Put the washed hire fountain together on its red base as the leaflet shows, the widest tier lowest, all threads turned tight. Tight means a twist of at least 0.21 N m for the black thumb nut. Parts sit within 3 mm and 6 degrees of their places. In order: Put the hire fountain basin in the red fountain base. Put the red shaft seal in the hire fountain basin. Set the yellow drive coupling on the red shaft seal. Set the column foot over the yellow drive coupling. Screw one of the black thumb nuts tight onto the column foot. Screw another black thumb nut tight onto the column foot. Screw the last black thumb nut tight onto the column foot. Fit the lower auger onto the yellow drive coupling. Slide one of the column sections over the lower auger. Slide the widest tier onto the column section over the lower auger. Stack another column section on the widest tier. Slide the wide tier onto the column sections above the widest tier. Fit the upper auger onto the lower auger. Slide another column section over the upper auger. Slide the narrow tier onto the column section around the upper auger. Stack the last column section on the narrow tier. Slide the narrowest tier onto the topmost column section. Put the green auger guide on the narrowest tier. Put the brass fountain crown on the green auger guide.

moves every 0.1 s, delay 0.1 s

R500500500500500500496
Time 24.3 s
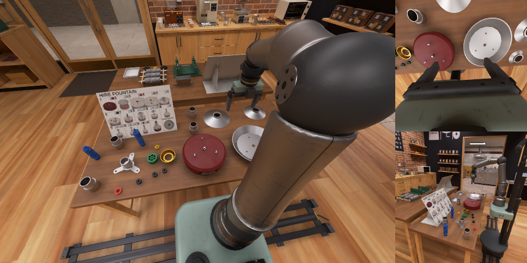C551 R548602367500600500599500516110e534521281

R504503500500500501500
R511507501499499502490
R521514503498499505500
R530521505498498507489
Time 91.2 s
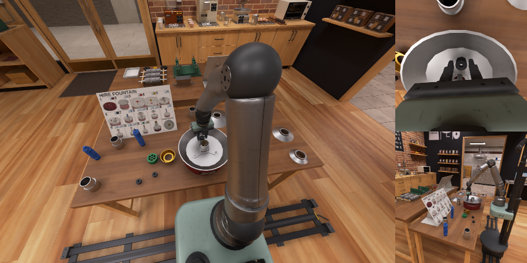C551 R505656364500600499590500543036e522530306

R500500500500444500500
R500500500500443500500
R501500500500444500500
R500500500500444501500
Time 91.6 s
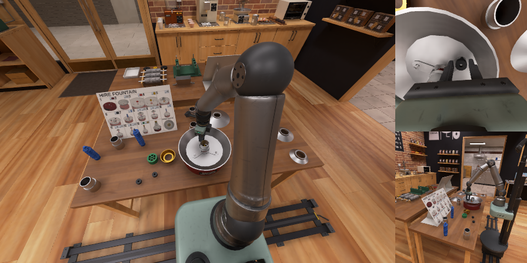C551 R505656364500600499526501596036e528531308

R500500500500443501500
R500500500500447500500
R500500500500467500500
R500500500500489500464
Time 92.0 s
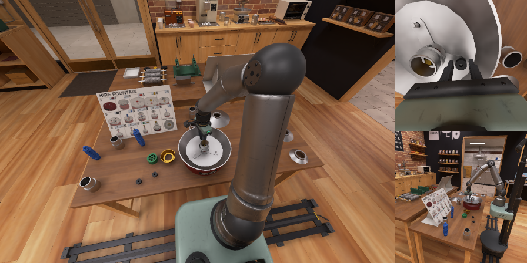C551 R505656364500600499446501584036e534532310

hold
hold
hold
R500500500500504500500
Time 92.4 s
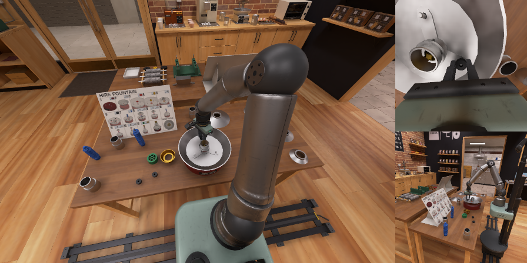C551 R505656364500600499438501578025e535532310

R500500500500524500500
R500500500500545500500
R500500500500555499500
R500500500500557499500
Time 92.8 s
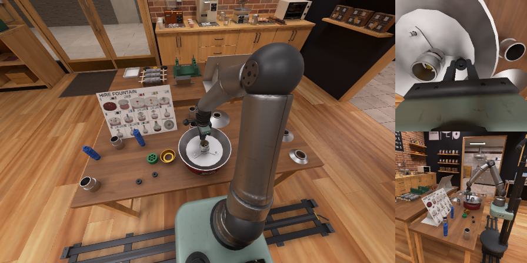C551 R505656364500600499479501598025e532531309

R500500500500556499500
R500500500500556499500
R500500500499556499500
R500500500499557499500
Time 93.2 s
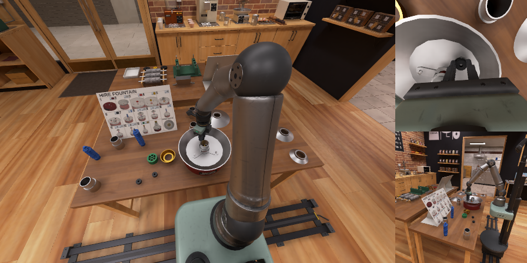C551 R505656364500600499560501580025e526530307

R500500500500557499500
R500500500500556499500
R500500500500556500500
R500500500500557499500
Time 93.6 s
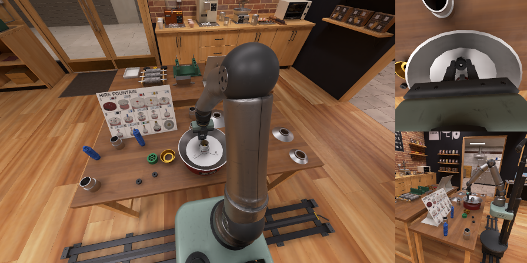C551 R505656364500600499600500507025e520530306

R500500500499556499500
R500500500500556499500
R500500500500556499500
R500500500500557499500
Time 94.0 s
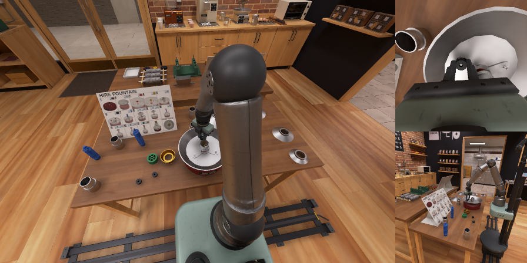C551 R505656364500600499570500429025e515530304

R500500500499557499500
R500500500499556499500
R500500500499556499500
R500499500499557499500
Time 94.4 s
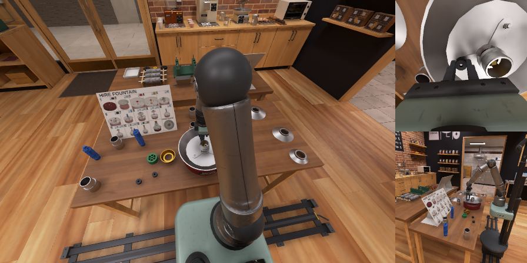C551 R505656364499600500492500400025e509531303

R500499500499557499500
R500499500499552499500
R500499500499532499500
hold
